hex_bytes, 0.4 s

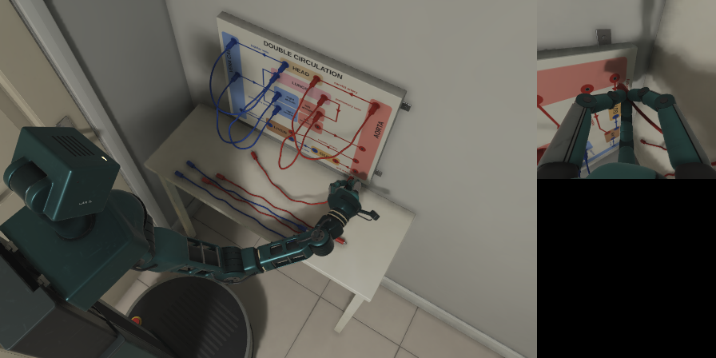R 226 1141 630, 25 49 84, -65 72 -23, 5, tips 0 -10 151, 10 6 152, -10 6 152. Base. Camera 1262, -2 87 50, 100 2 0

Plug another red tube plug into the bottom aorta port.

7F27A18AD7D581580CFFF800800800800800800800800800800800800
